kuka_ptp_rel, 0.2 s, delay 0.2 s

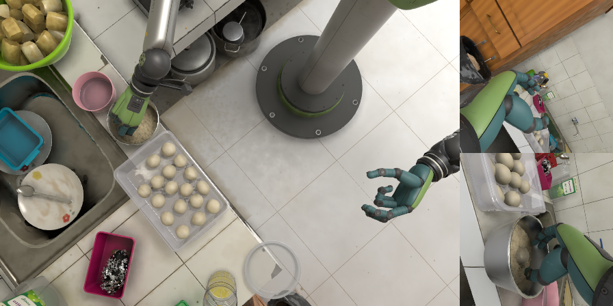R joints 52 37 -67 71 22 -40 18, 715 -290 56, 30 -38 -87, 89 45 11, 48, tips 15 15 124, 24 78 125, 6 79 125, -10 40 66, -21 39 59. L joints -22 39 10 126 44 -12 95, 485 283 291, 60 -79 10, -80 -59 11, 54, tips 15 -12 124, 24 -81 125, 6 -81 125, -10 -40 67, -21 -39 59. Camera 689 67 1045, -9 -8 -99, -66 75 0

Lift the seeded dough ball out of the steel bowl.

R: PTP_REL {A1 -0.78, A2 -0.77, A3 0.13, A4 -1.55, A5 -1.00, A6 1.24, A7 0.39}
R: GRIP(48.5)
L: GRIP(54.1)
